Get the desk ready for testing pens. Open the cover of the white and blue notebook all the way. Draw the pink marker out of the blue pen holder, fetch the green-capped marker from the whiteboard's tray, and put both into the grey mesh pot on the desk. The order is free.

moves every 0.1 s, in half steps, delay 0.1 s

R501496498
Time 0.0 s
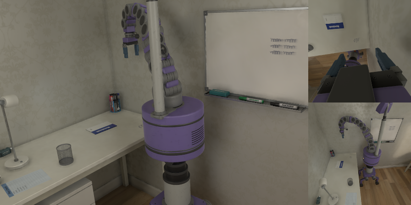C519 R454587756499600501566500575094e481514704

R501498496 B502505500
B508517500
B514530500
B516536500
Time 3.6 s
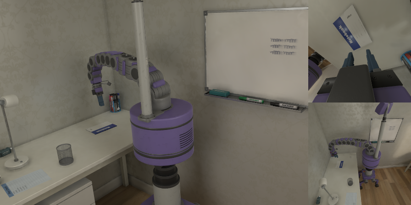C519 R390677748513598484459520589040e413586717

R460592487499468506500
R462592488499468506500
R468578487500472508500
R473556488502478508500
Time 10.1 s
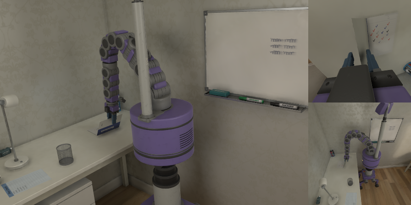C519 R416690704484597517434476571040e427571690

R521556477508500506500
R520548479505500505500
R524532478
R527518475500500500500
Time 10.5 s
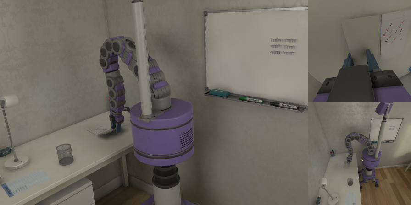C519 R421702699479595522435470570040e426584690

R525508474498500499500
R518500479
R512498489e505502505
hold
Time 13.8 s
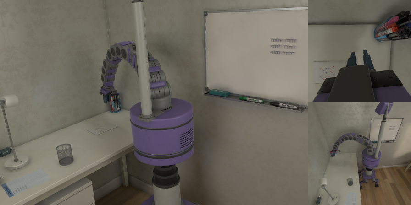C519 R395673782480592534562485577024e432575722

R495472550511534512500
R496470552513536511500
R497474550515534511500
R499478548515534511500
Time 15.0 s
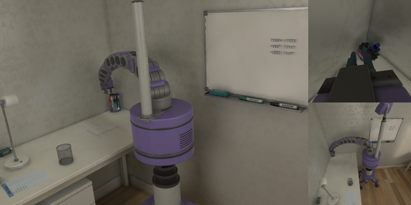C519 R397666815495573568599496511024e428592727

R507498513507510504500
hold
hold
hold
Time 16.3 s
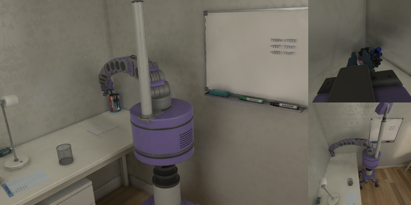C519 R396669819497569572600500505021e427598728

R498504499
R501508498
R501510496
R501510496
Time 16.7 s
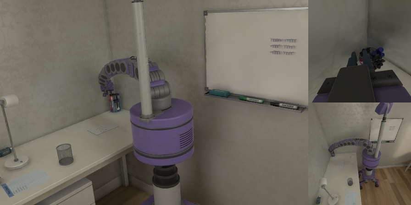C519 R395671820496569572600500505021e427600728

R501508496
R501508498
R501508498
R501504498e505522503
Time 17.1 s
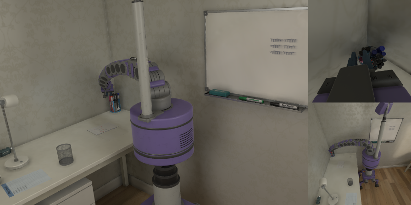C519 R395674820496570572600500505021e427603729

hold
hold
hold
hold
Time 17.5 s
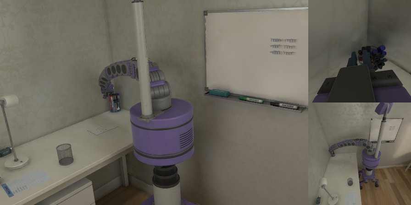C519 R395674820496570572600500505021e427604729

hold
hold
R501494494
hold
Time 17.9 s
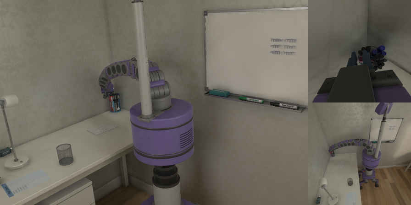C519 R395674819496569572600500505021e427603729

hold
hold
hold
hold
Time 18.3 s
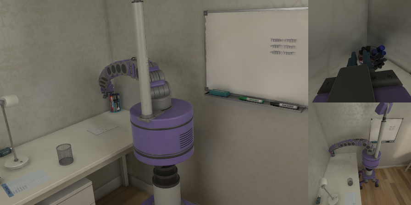C519 R395674819496569572600500505021e427603729

R503496497
R505496497502500500495
hold
R501498498
hold
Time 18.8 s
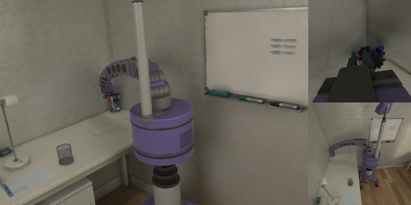C519 R396674819497569572600500505021e427603729

hold
R501494496500500500495
R501496496500500500495
R499496496500500500496
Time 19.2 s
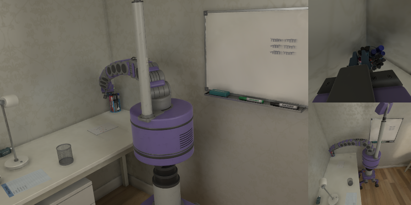C519 R396674819497569572600500505014e428603729

hold
R501496498500500500496
R501494498
R501480496
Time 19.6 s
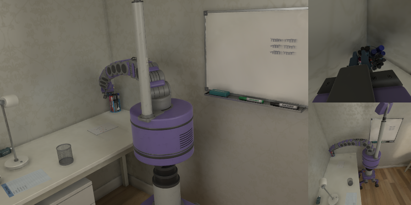C519 R396674820497569572600500505013e428603729

R499462496
R501436496
R501414498
R500398498
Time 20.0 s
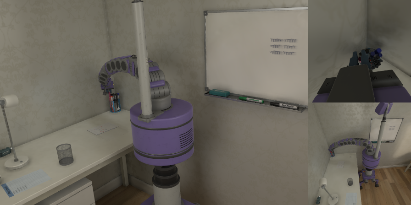C519 R396662819496569572600500505013e428592728

R498400492
R487410472
R473424447
R459452421500500498500
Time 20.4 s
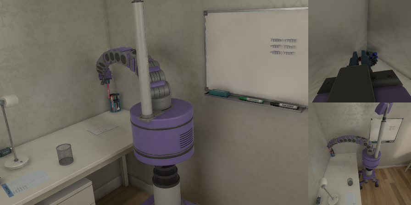C519 R394643814496569572600500505013e426575722

R449472407500498498500
R449492397495486495500
R452500392491474490500
R458504391491468488500
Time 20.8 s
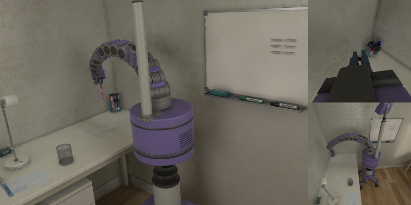C519 R383640793492571570599496515013e420564708

R461506388489466490500
R465506385489468490500
R465504385492466492500
R467504385494466493500
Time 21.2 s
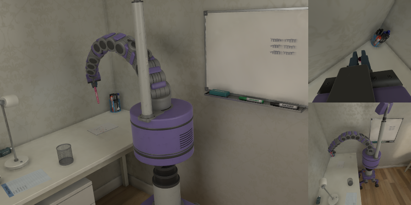C519 R375641769481575563592491539013e417555693

R469504384494466493500
R467506385494466493500
R469504386493464496500
R475506385493464497500
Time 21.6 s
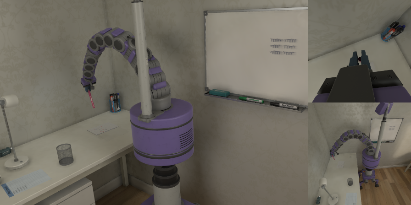C519 R369642745470578554579489561013e415549679

R474504383495464497500
R476504380495464497500
R480504381493464497500
R485504382494464499500
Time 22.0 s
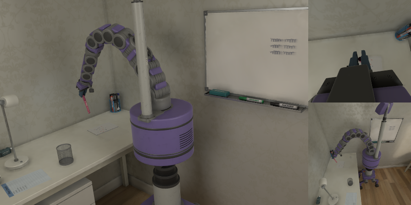C519 R364643720459580543560489579013e416544667

R485502382494462499500
R488504381494462499500
R488502381494464501500
R492504381494466499500
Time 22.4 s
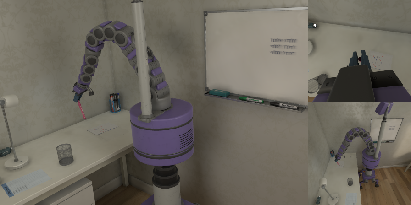C519 R361644695449581528538491592013e418541658

R492502381496464501500
R492500381496464501500e500496455
R496502380496464501500e500498455
R496502380494464501500e500498457
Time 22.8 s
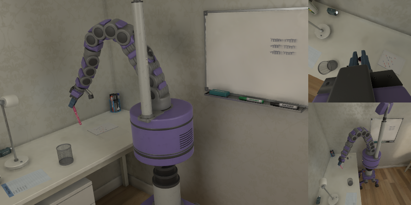C519 R359644670443581513513493599013e418540646

R499500381494466501500e499498459
R503498380495464503500
R504498380493464504500
R509498381493464504500
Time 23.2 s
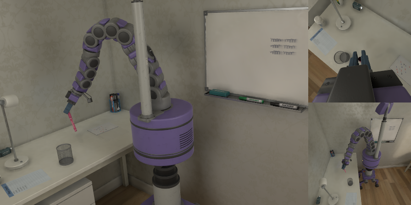C519 R359644644441580496488496599013e419539635

R511496382493464506500
R513496398493470504500
R513496423494478501500
R508498457496486501500
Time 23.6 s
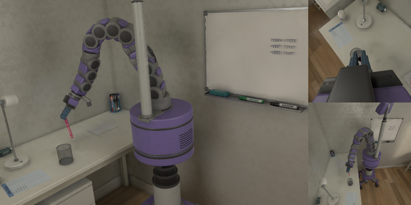C519 R361644623441578481468499595013e420539627

R507498484
hold
hold
hold
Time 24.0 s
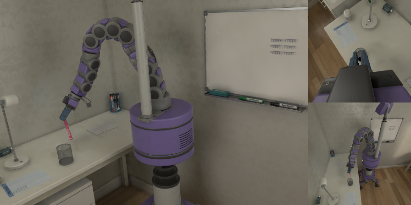C519 R361644621441578479465500594013e420539627

hold
R504500501
hold
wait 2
R483500490
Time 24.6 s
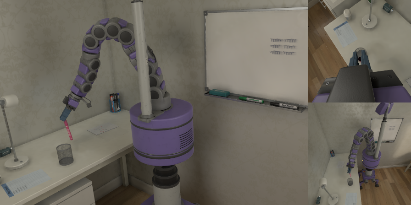C519 R361644621441578479465500594013e419540627

R462506478
R450522473
R450536473
R469558481502498500500
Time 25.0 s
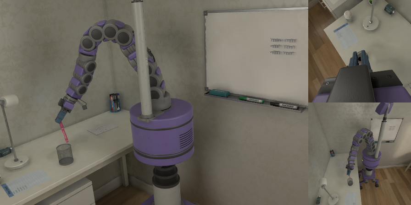C519 R353648617442578478465500594013e411545624

R484570493501498498500
R496576499501500496500e461570472
R498572499501502496500e464570471
R500560498501500498500e473560480
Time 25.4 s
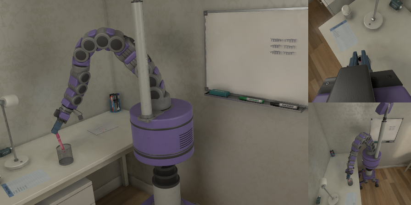C519 R349664615444580479465500594013e403559619

R500546500502500500500e479544489
R500530502
R502520501500500500517
R502510501
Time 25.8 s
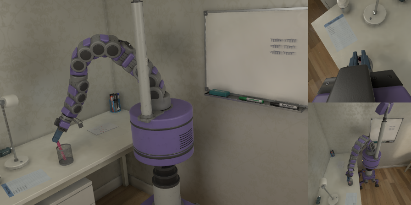C519 R348674614445581479465500594013e400567618

hold
hold
hold
hold
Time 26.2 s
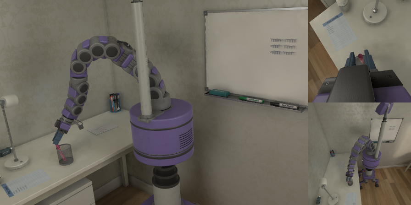C519 R348675614445581479465500594030e399568618

hold
R502496500
hold
R502494500
hold
R502496501
hold
R504494501
R520478506
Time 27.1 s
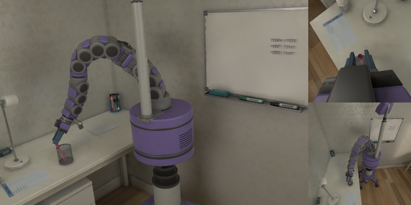C519 R348675615445581479465500594030e400567618

R538462514500502500500
R554452526501508496500
R558450538504516491500
R554456547507526486500
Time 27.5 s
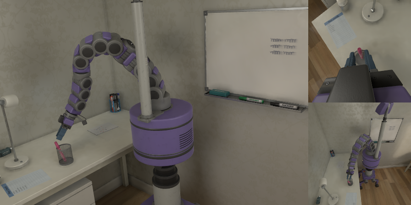C519 R356667619446582482469500595030e407557619

R555470551508532480500
R559472552507536476500
R570474553506536472500
R582470552503534470500
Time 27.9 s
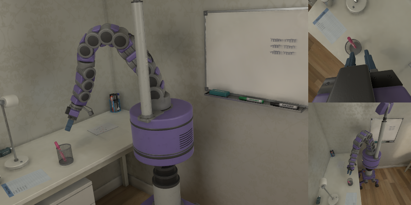C519 R368660630456590498492498600030e414545625

R593468554503532469500
R602466558500530467500
R607462561498528466500
R613460562494524466500e563466600
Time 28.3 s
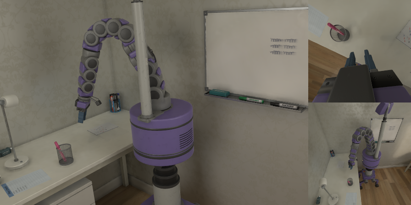C519 R388653642478597506514497599030e425535641

R613458562493522469500e572472606
R613456560489518472500e582478604
R614456557485516473500e591484600
R615454553482516476500e604490593
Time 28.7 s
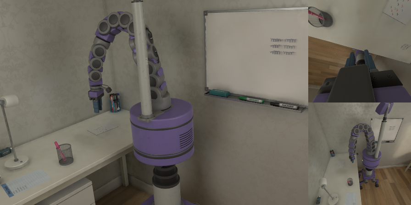C519 R412645656499600501529500596030e444529663

R616454547480516478500e612496584
R618456538479516480500e622500572
R620456531478516485500e629504558
R623456524476516487500
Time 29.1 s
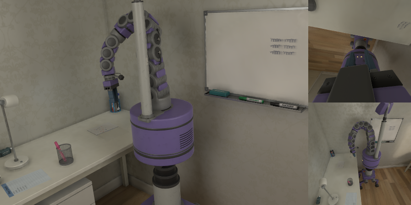C519 R437635665511598485540509591030e472528678

R625458516477516489497
R625460507477516489500
R626464501477516491500
R626470495480516492500e623516481
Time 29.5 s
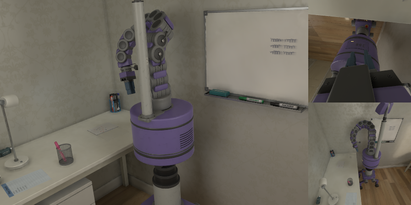C519 R463627668514594468552521583027e502530680

R629476488484516492500e613514467
R629480480485516489500e592500456
R627482474485516489500e571484450
R625486471488516491500e563486446
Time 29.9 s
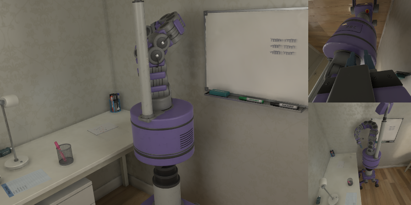C519 R490623666513588455563527573027e523530670

R625490464488516491500e564494442
R624492458489516490500e562500440
R621496455491516490500e556500440
R617498448491516490500e547498438
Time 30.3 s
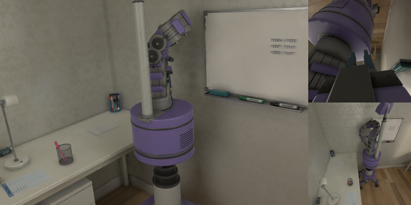C519 R517621658512584447573529562027e537530656

R616500442492516492500e542498435
R612502436496514493500e537500432
R610504433499512494500
R605508432503512495500
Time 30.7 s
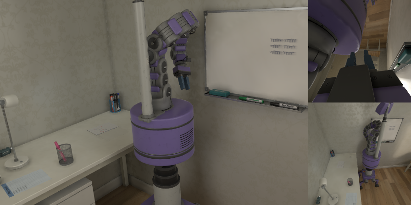C519 R542622646509581442580528552027e546530641

R607512432505510495500
R607514432509504494500e519498432
R609518437515500494500e518500428
R610522445523496493500e514500427
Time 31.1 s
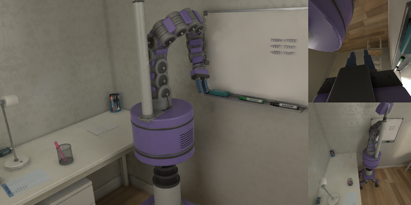C519 R565625632509584447584523549027e550529626

R614524459528490489500e510500428
R613518473531484484500e505500433
R610510488534480480500e500504432
R604500498533476476500e496510431
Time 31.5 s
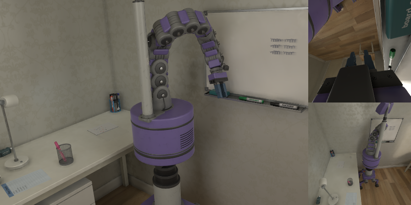C519 R590630624519592466581505559027e553530612

R597490502531476474500e494510438
R579488504526480478500
R561488504521484483500
R531492503512490489500
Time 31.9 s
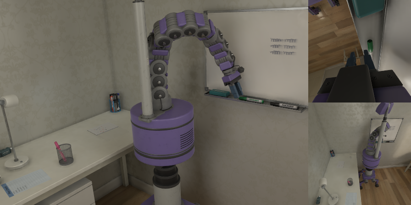C519 R609629625537592489570481569027e552532601

R510496500
hold
hold
hold
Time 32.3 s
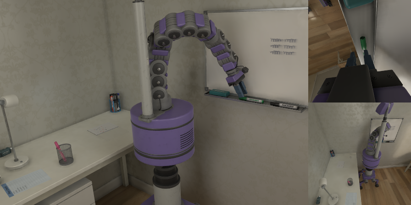C519 R612629625540591493567476570027e552532601

hold
R495498503
R492498502
R494498501
hold
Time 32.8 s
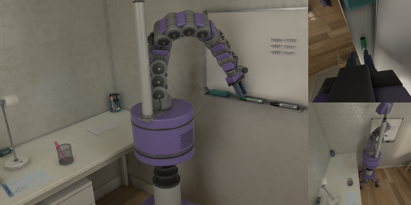C519 R611629625540591493567476570027e552532601

hold
hold
R499498502
R499500504
R502502508
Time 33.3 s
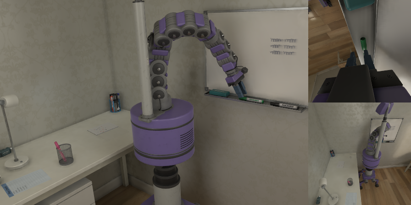C519 R611629625540591493567476570027e552532601

R502502510
R502502510500498500500
R502502510
R504502509
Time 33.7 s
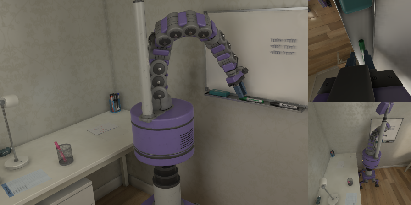C519 R613630627540591493566476571027e554532603

R502502510
R502502508
R502502508
R502504510
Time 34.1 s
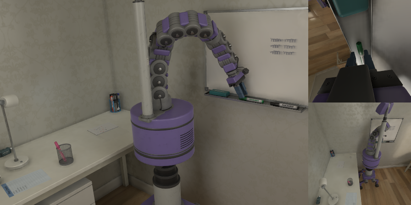C519 R614631629540591493566476571027e556533605

R502504510
R501506506
R499508502
R498510500
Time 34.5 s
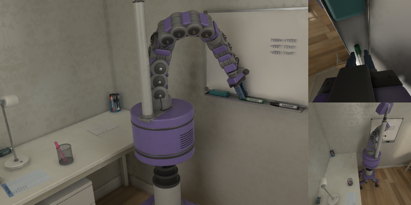C519 R615633631540591493566476571027e558533607

R498508500
R498508500
R496508501
R498498500
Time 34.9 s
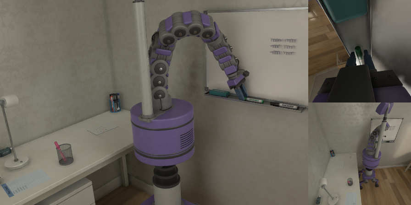C519 R615635631540591493566476571026e559534608

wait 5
R496498501500500500494
hold
hold
hold
hold
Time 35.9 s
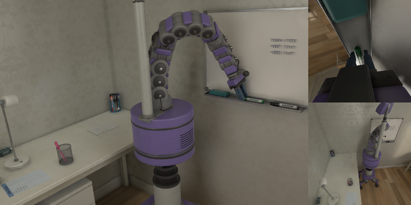C519 R615635631540591493566476571027e559534608

hold
R498496500500498498494
hold
R498496499500500500494
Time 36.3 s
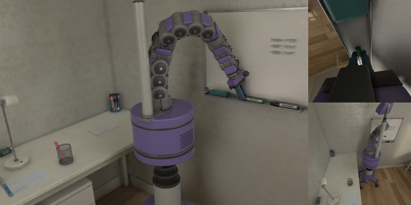C519 R615635631541591493566476572017e559533608

hold
R496498501500500500494
hold
hold
